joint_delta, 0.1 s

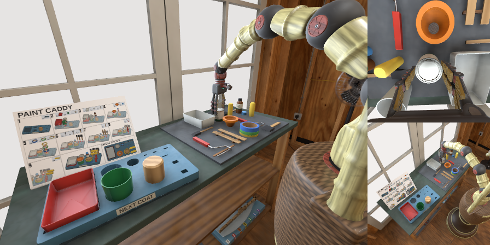R joints 0 51 17 53 0 59 -21, 814 7 925, 1 0 -100, -37 93 0, 71. Torso joints 265. Base. Camera -153 516 1278, 89 -24 -38, -27 -96 -4

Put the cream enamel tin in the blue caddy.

R500492497502500509500492 B500500500
